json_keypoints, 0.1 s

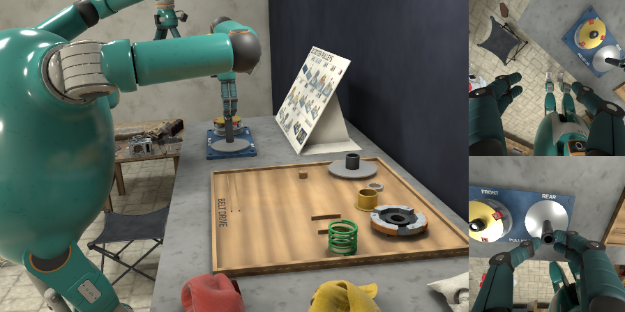R 494 -120 132, -3 -1 -100, -50 -87 3, 18, tips 0 -17 145, 12 18 146, -12 18 146. L 484 147 284, -1 1 -100, 0 -100 -1, 79, tips 0 49 146, 12 -48 147, -12 -48 147. Base. Camera -317 -1100 441, 60 72 -34, 75 -66 -7
{"right": {"points": [497.9, -118.6, 251.7, 503.6, -104.0, 131.2, 484.8, -136.6, 132.2], "thumb": [0.0, -16.7, 144.7], "index": [11.5, 18.0, 145.9], "middle": [-11.5, 18.1, 146.5]}, "left": {"points": [485.6, 145.4, 404.1, 484.5, 97.0, 283.6, 484.0, 196.0, 284.5], "thumb": [0.0, 48.5, 145.7], "index": [11.5, -47.7, 146.9], "middle": [-11.5, -47.7, 146.9]}, "base": [0.0, 0.0, 0.000]}

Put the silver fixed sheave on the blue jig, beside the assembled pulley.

{"right": {"points": [500.8, -137.8, 271.1, 508.4, -119.4, 150.4, 485.0, -159.9, 151.9], "thumb": [0.0, -24.5, 144.9], "index": [11.5, 25.2, 146.0], "middle": [-11.5, 24.8, 146.6]}, "left": {"points": [485.1, 145.7, 403.9, 483.9, 96.9, 283.5, 483.5, 196.6, 284.4], "thumb": [0.0, 48.8, 145.7], "index": [11.5, -47.8, 146.9], "middle": [-11.5, -47.8, 146.9]}, "base": [-0.1, -0.1, 0.000]}
